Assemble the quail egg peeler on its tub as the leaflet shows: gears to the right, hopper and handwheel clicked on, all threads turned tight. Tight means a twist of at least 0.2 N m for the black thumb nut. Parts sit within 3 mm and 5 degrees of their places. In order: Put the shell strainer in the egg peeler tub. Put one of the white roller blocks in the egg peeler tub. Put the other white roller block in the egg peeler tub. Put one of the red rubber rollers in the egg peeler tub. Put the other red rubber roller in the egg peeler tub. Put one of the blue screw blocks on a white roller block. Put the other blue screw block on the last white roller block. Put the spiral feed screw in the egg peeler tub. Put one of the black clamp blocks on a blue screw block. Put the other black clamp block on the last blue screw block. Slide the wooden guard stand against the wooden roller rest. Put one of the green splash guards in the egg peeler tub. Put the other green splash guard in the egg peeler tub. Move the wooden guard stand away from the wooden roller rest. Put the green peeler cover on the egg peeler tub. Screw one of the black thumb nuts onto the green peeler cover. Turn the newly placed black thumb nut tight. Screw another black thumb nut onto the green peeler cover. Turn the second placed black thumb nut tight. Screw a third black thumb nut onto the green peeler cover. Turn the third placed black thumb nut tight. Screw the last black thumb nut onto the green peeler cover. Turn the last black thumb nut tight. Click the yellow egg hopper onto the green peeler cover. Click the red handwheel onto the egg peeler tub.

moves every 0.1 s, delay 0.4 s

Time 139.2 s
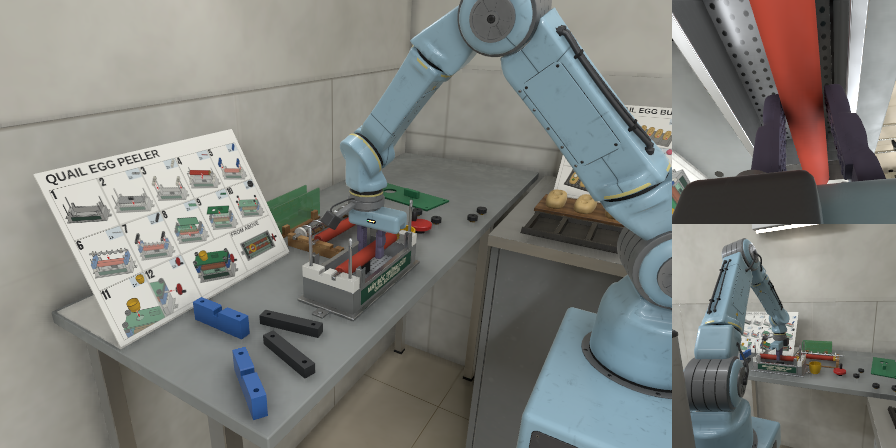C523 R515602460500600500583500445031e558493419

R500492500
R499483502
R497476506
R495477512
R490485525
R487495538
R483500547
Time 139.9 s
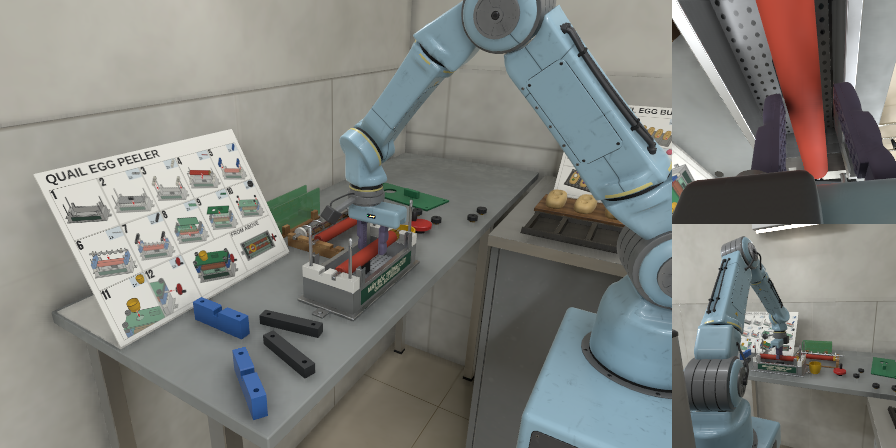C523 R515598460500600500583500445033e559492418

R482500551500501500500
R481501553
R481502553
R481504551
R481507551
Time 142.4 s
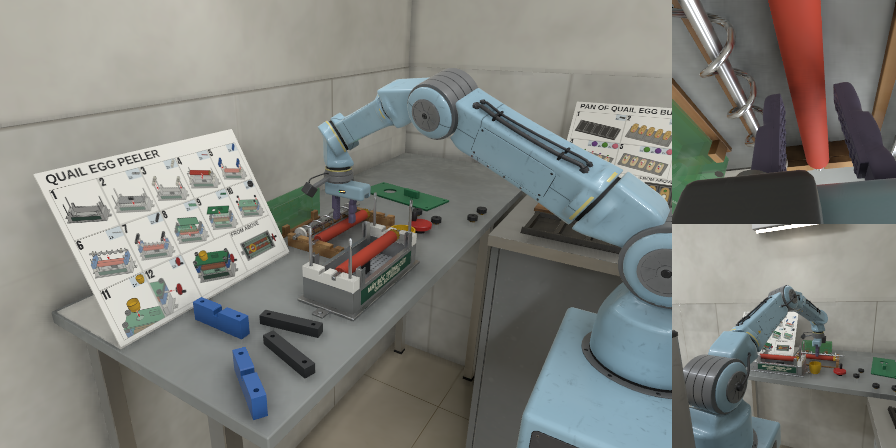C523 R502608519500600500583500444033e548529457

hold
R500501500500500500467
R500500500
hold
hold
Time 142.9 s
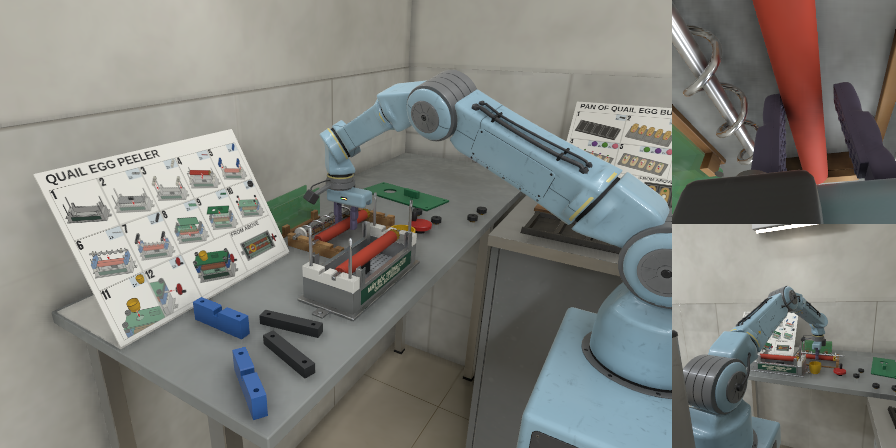C523 R503611518500600500583500444033e548529457

hold
hold
hold
hold
R500490499
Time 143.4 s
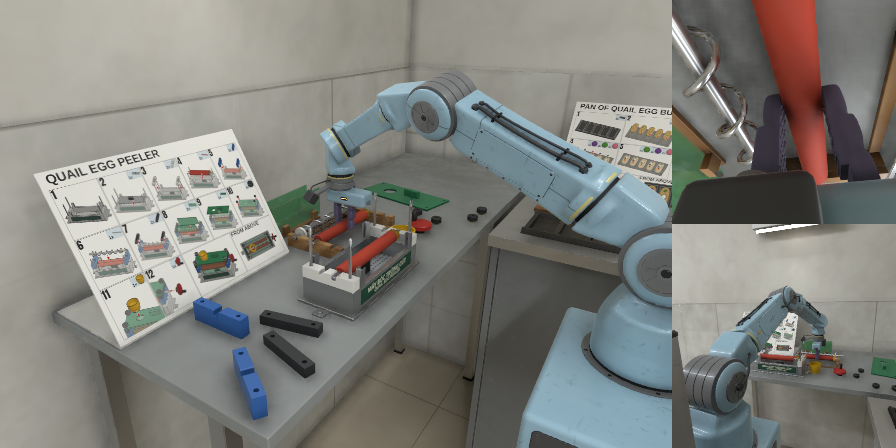C523 R503611518500600500583500444025e548529457

R500478497499500499500
R502466491497500496500
R503459485495500493500
R504455478493500490500
R504451472492500488500
R505453465491500486500
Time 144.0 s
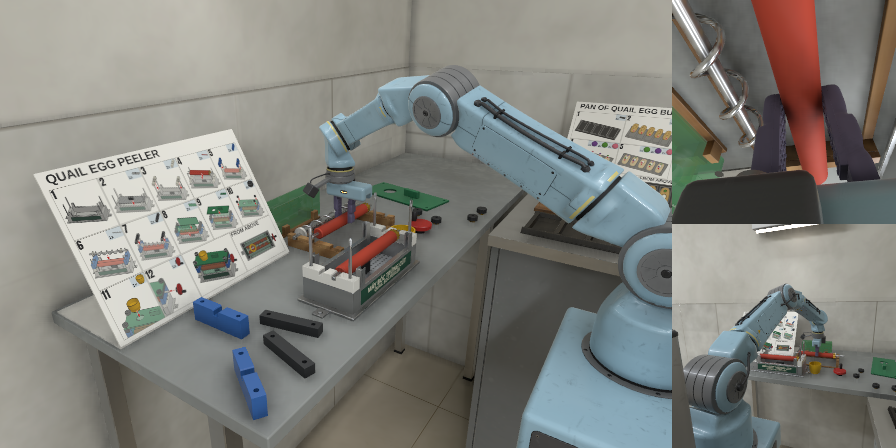C523 R503605517501600499583498444025e548527457

R506459460490500485500
R507470453490500485500
R507479447490500486500
R507490443490500486500
R507500443490500485500
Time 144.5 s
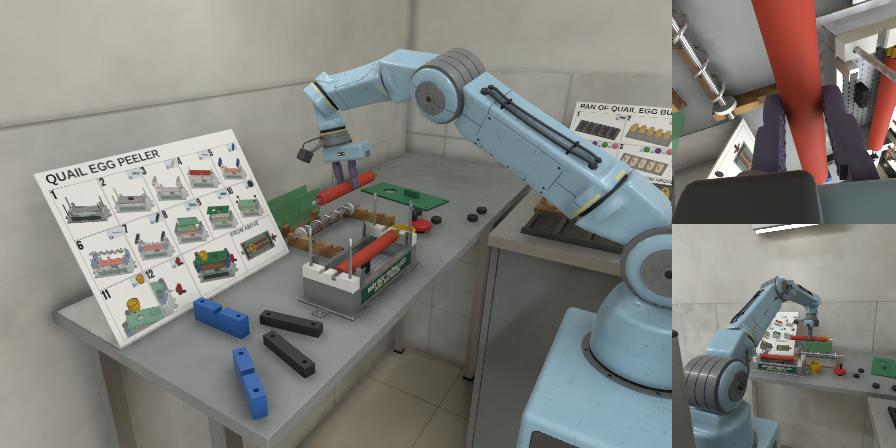C523 R505581503522597486580474446025e548520450

R507515447489500484500
R506527455488500484500
R504537471489500485500
R503540484491500487500
R502534493493500490500
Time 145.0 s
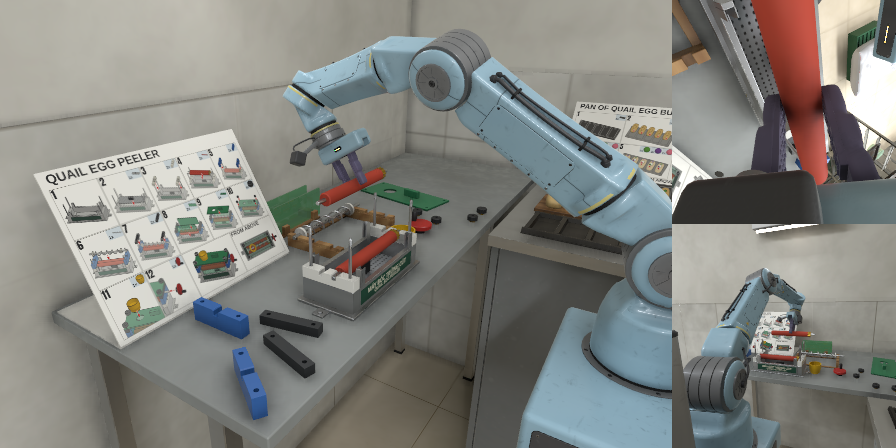C523 R509575474546584470570445453025e545513437

R501522498496500494500
R501510499
R500503499
hold
hold
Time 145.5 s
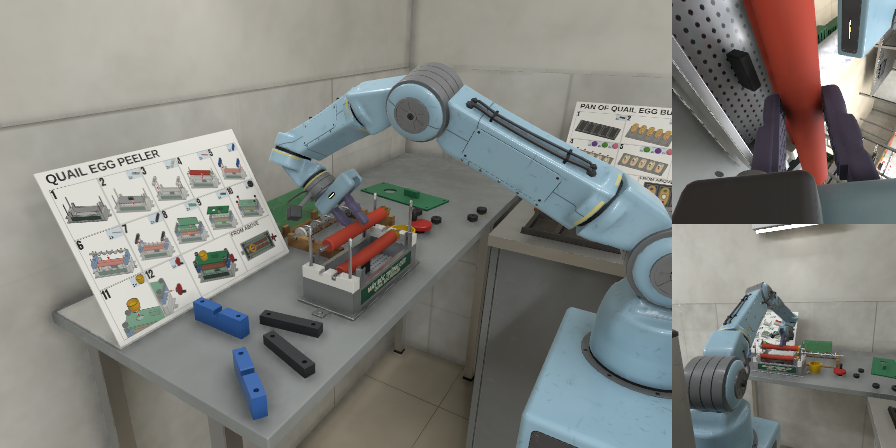C523 R511593463563565458554424464025e537525436

R500506499
R499511499
R499508499
R500502500500499500500
hold
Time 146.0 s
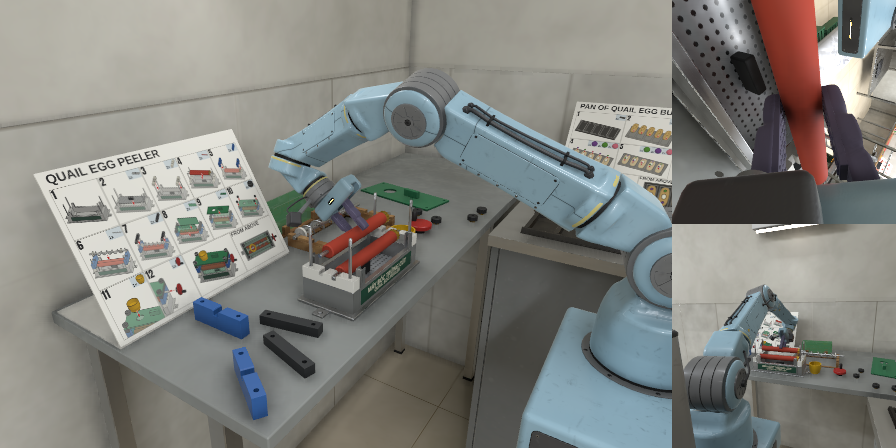C523 R511595463564565458554424464025e536527437

hold
hold
R500501500
R500503500
R500505500
R500505499
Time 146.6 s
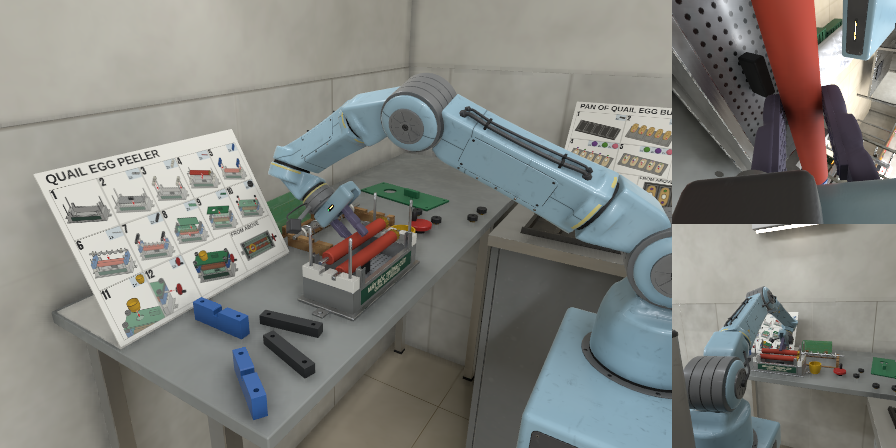C523 R511598463564565458554424465025e535529437

R500504499
R500504500
R500504501
R500504500
R500504500
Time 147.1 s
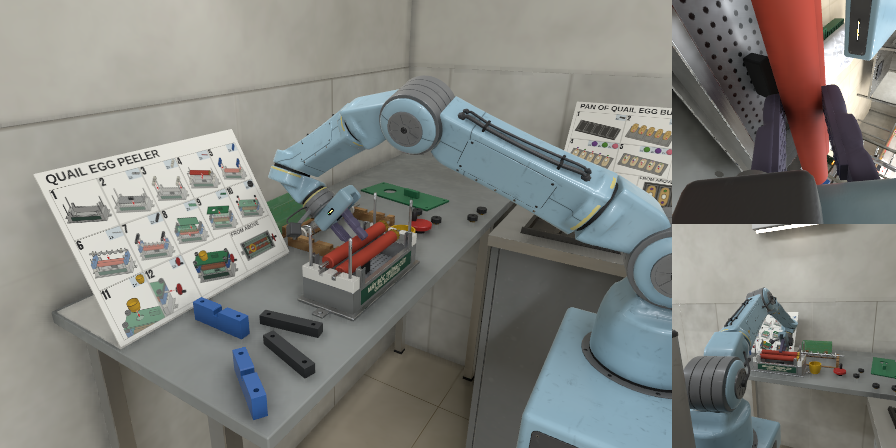C523 R511600463564564458554424465025e534530437

R500504500
R500504500
R500504500
R500503500
R500500500
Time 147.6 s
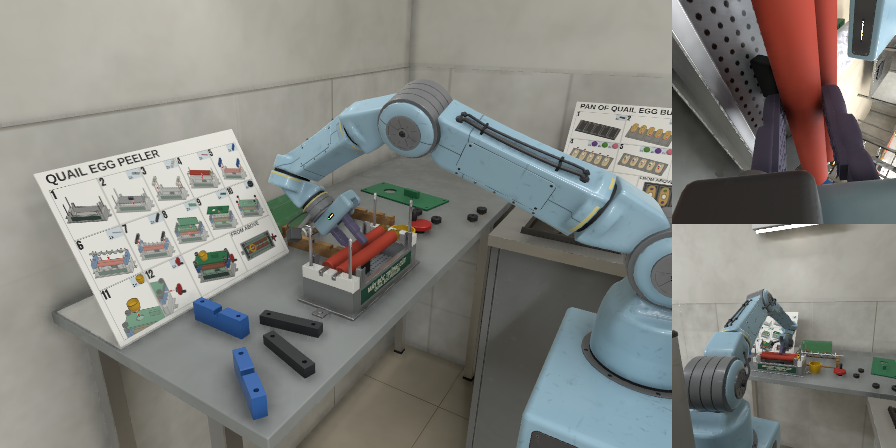C523 R511602463564564458554424465025e534531437

hold
hold
hold
hold
hold
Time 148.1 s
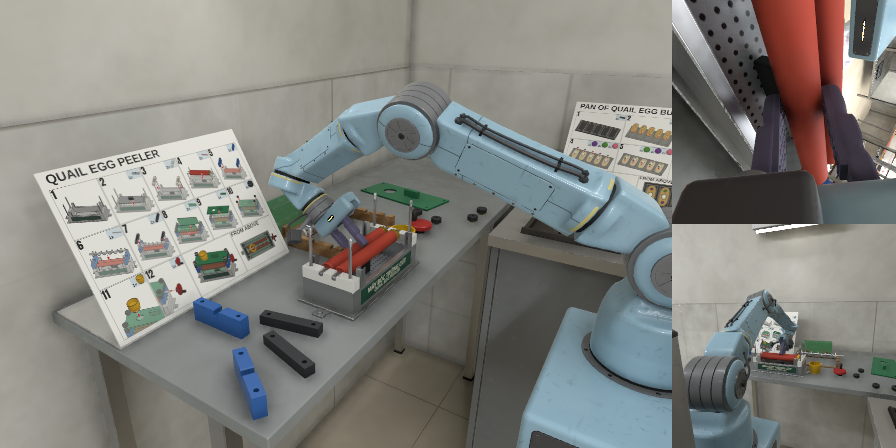C523 R511603463564564458554423465025e533532437

R500500500500500500510
R500500500500500500507
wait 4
R495495504
R488489507
R482481507499497503500
R478475502498494507500
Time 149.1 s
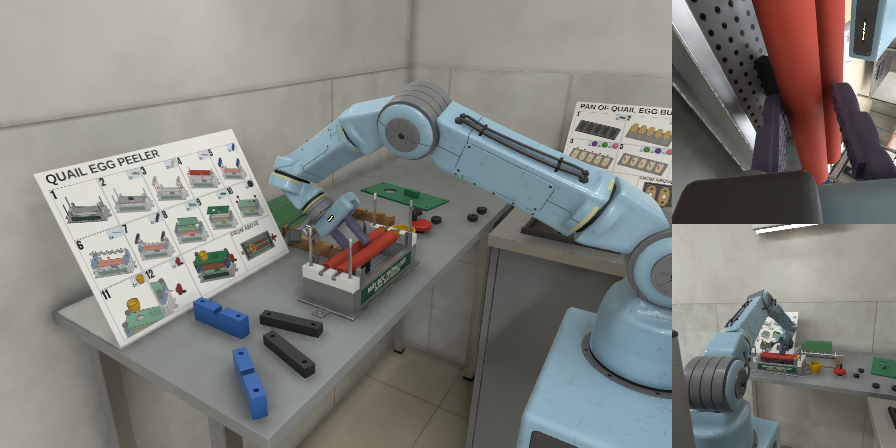C523 R511603463564564458554424465032e533532437

R478468491496488513500
R479465479494482518497
R478465471493479522500
R476467469493478523500
R474474466494477522500
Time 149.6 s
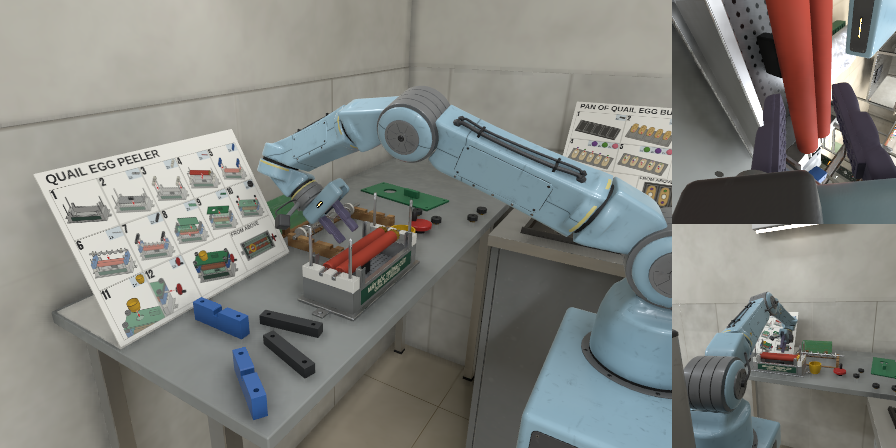C523 R504595465563567460559426468032e534534439

R472482462496475521500
R470493460497475520500
R468501458498474520500
R468510460500473519500
R471518463502473518500
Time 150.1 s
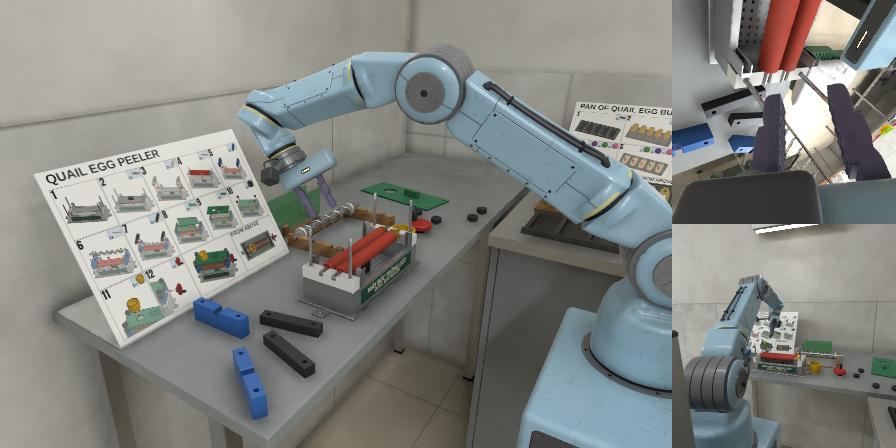C523 R491578450546584472588454506029e539516428

R473529466503472517500
R476534470504472515500
R479535474504474514500
R482531478504478512500
R487523485503485509500
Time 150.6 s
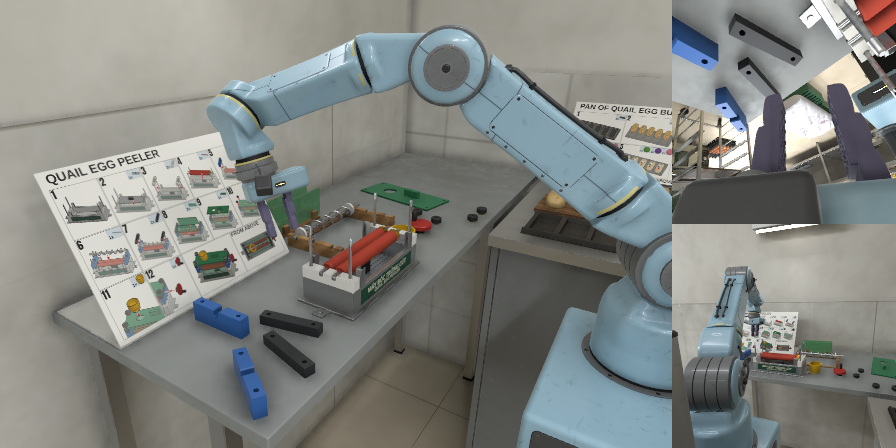C523 R475580428523597487585487552029e540509416

R492516491502491506500
R497508497501495503500
hold
hold
hold
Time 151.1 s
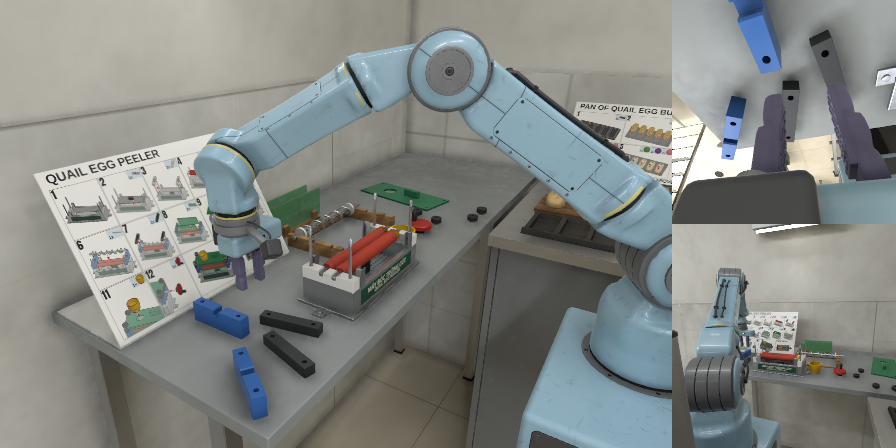C523 R465596415502600499557500582029e538511410

R493505501
R485511502
R479518503
R478521503
R483521503
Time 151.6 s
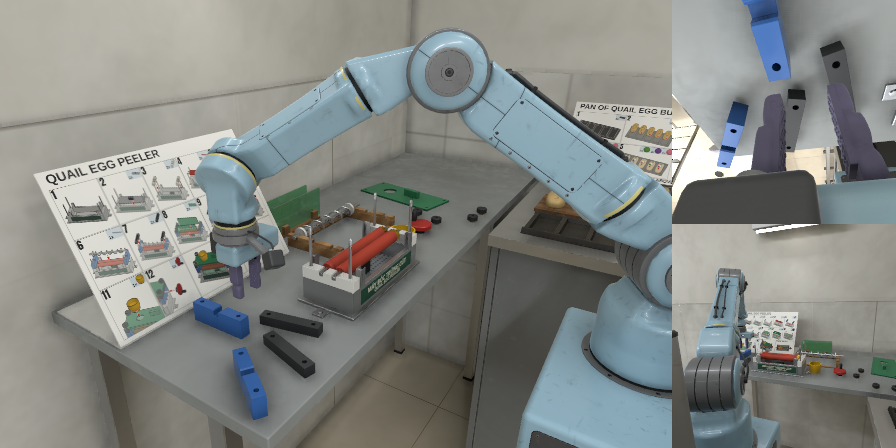C523 R464598414500600500553500585029e538511409

R490520502
R496516501
R499514500
R500508501
R501503502
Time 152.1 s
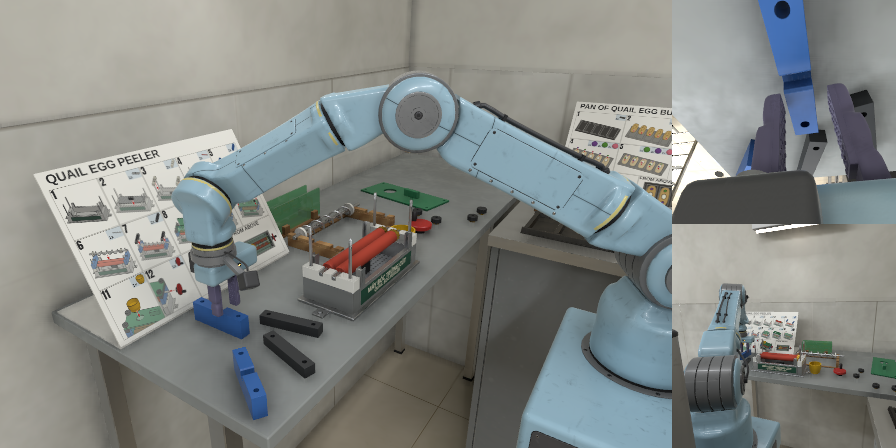C523 R454609415500600500553500585029e530524410

hold
hold
R500500500500500500471
hold
hold
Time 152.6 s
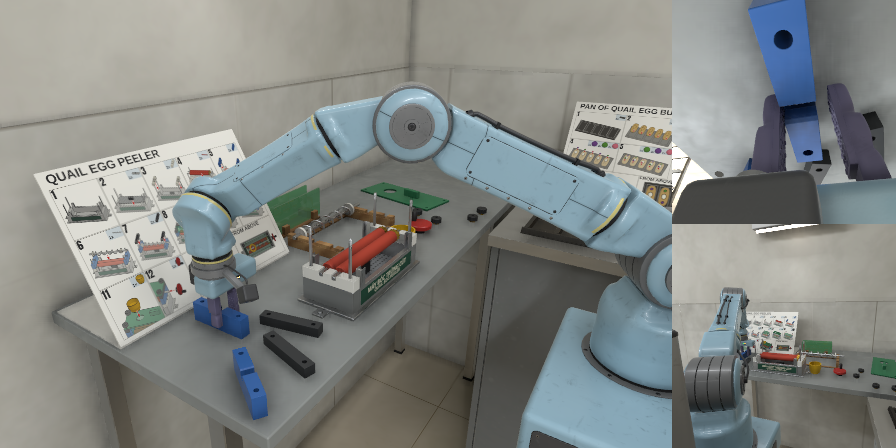C523 R454613416500600500553500585029e528527410

hold
hold
hold
hold
hold
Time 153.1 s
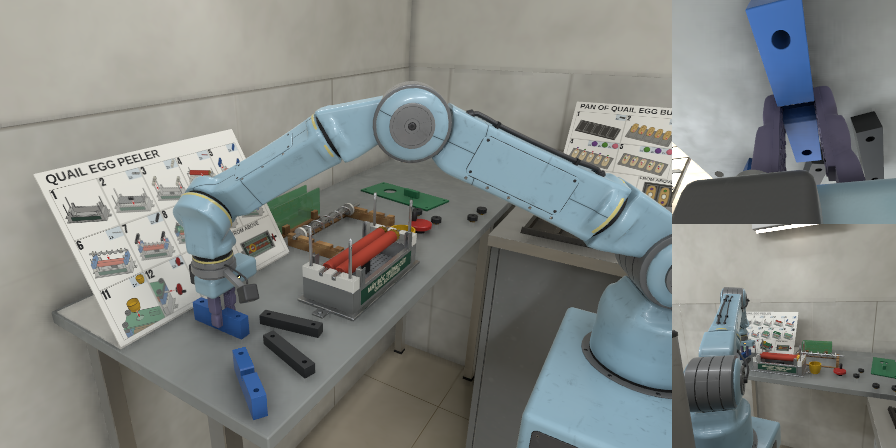C523 R454613416500600500553500585020e528527410

R501490500
R501480500
R504471501
R507466502
R514460505
R520455507500501500500
R525454509
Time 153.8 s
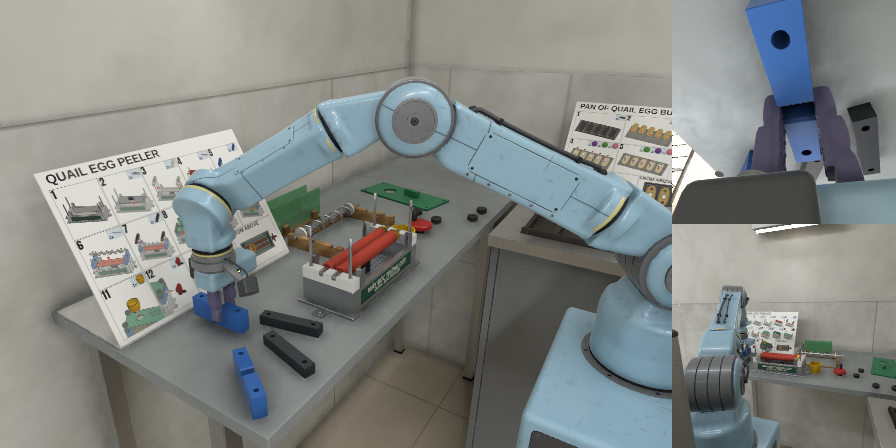C523 R454609416500600500553500585019e529525410

R528457510500501499500
R534464512
R541472514
R547482516
R549491518500501500500
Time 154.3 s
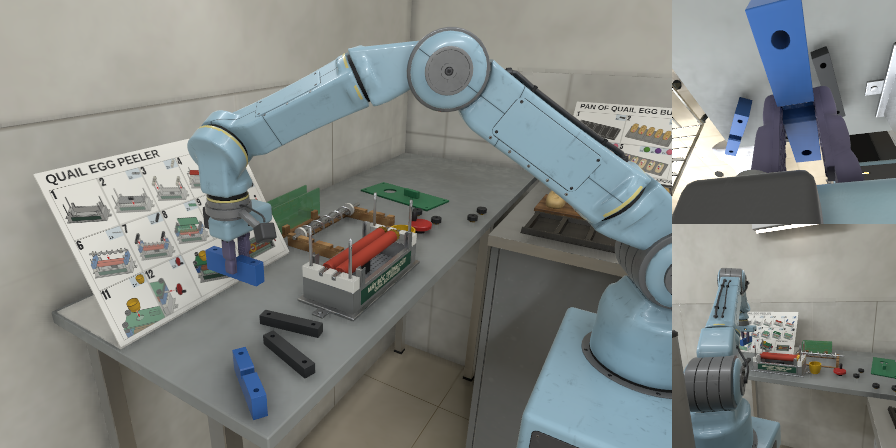C523 R462587419499600500554501584019e540509411

R547497517
R542499515
R532500511501500499500
R521500507
R510500503
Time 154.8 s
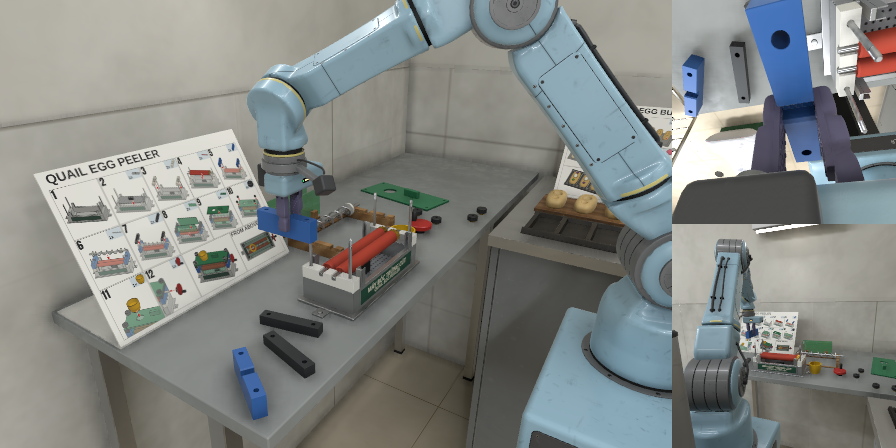C523 R485574427499600500555501584019e559491413

hold
hold
hold
R500505500
R500509500
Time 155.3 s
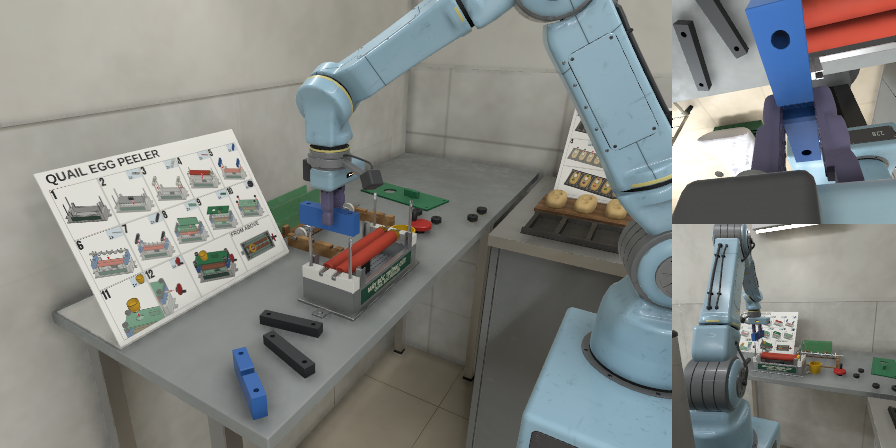C523 R499574432500600501555500583019e570484414

R500510500
R500508500
hold
hold
hold
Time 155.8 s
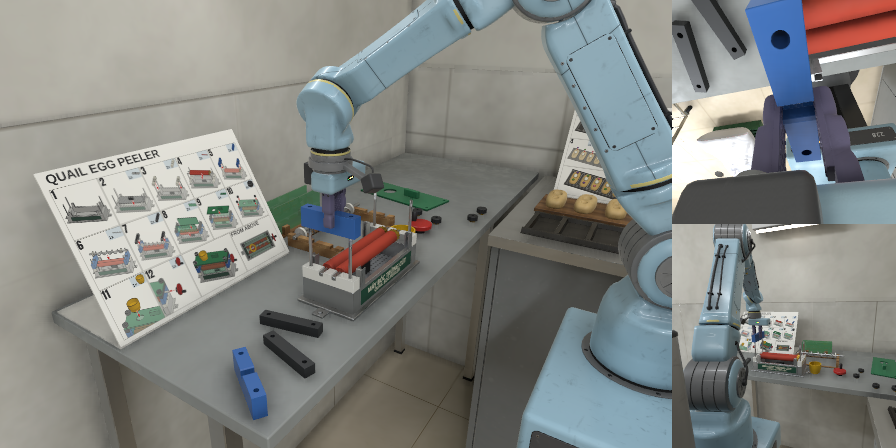C523 R499576432500600501555500583019e569485414

R500508500
R500518500
R500523500
R500524500
R500524500
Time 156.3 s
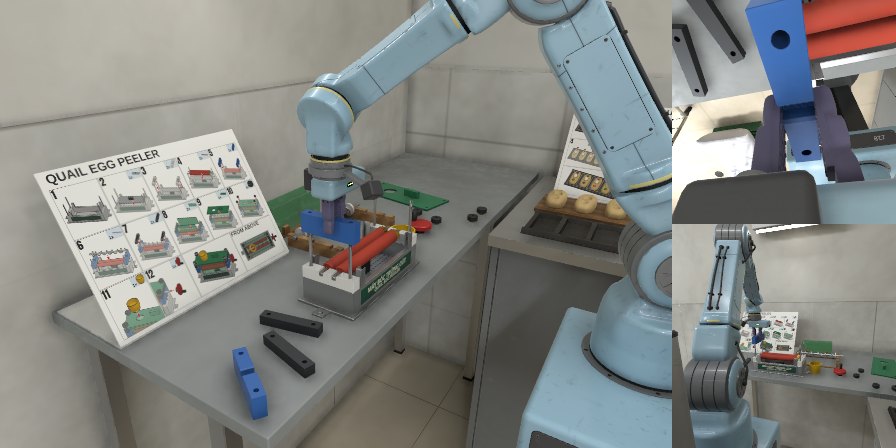C523 R499578432500600501555500583019e568485414

R500523500
R500517499
R500511499
R500505500
hold
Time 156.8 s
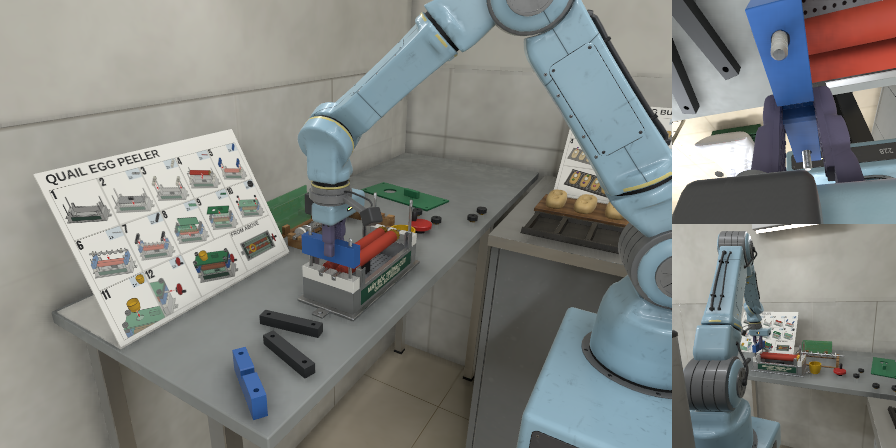C523 R499590432500600501555499583019e563489416

hold
R500500500
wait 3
R500500500500500500510
R500500500500500500508
hold
hold
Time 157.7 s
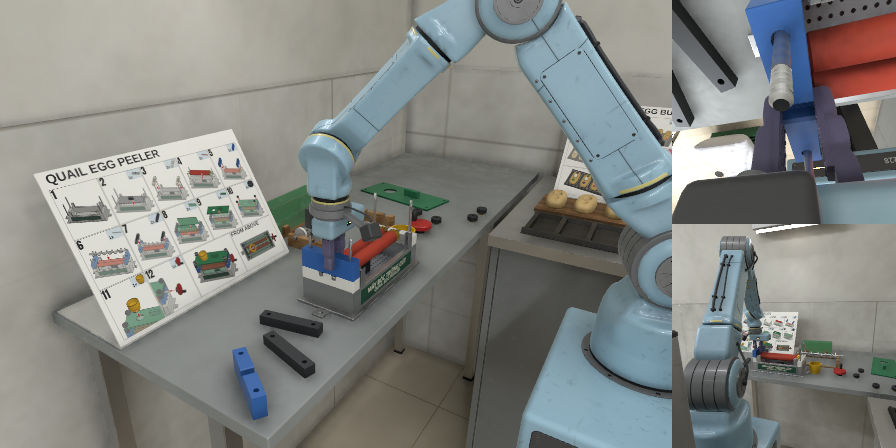C523 R499595432500600501555499583019e560491417

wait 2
R499494499
R498487498
R497482494500502500500
R494483488500503500500
R487489476500506501500
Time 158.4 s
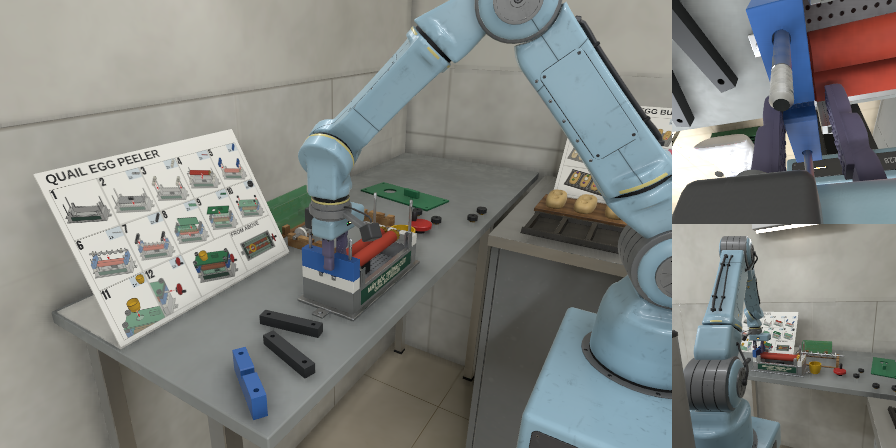C523 R499595432500600501555499583027e560491417

R482496466499509500500
R478500459499510500500
R476501455500511500500
R475501453500512500500
R475502453500512500500
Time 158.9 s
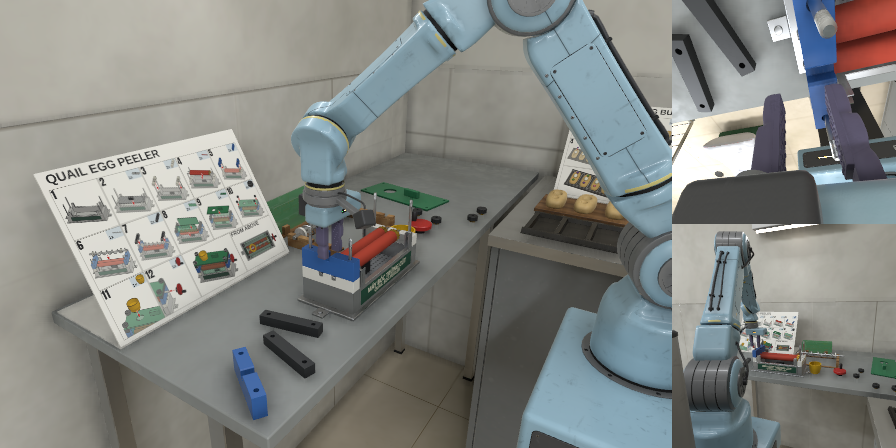C523 R496588426499600501560500580027e562489412

R475504454500511500500
R475507453500511500500
R476511455499512500500
R477514456499512501500
R478517459500511501500
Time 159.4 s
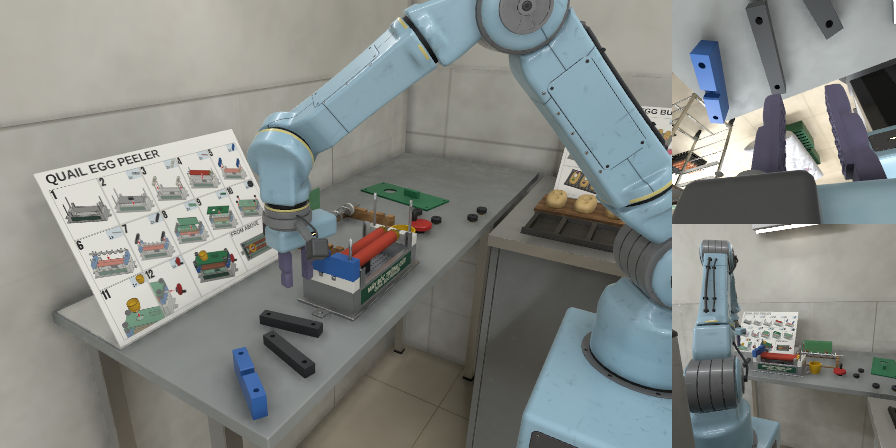C523 R484588402500600500575500566027e554493400

R481517464500510500500
R486514475500507500500
R491509484500504501500
R496504492
hold
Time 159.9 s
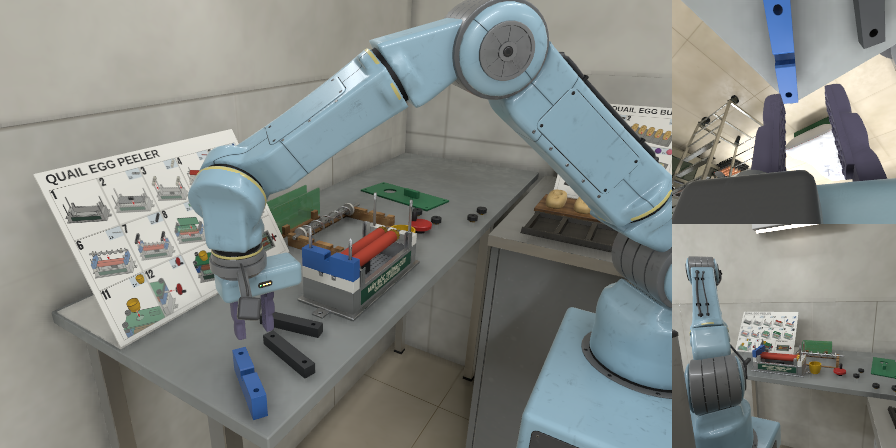C523 R471594377500600500588500548027e543504385

R500500500499500500500
hold
R501501501500500500500
R503506505
R505512510
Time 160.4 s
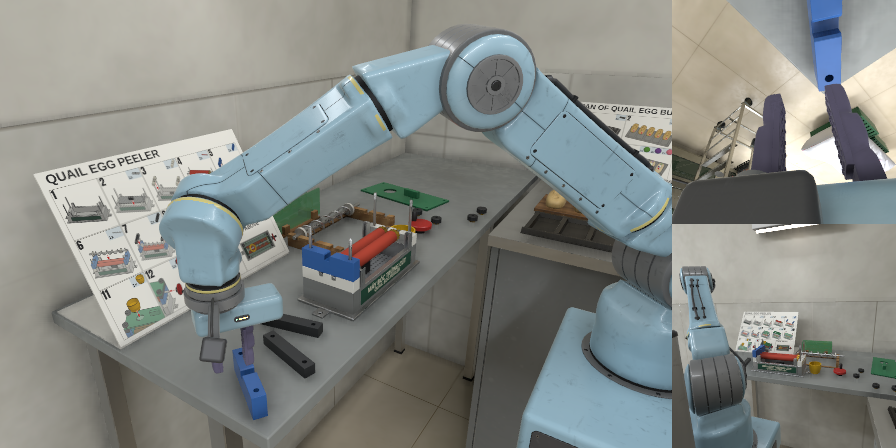C523 R467599369500600500591500542027e540510380

R507518514
R508521514
R506521510
R503519506
R501516503
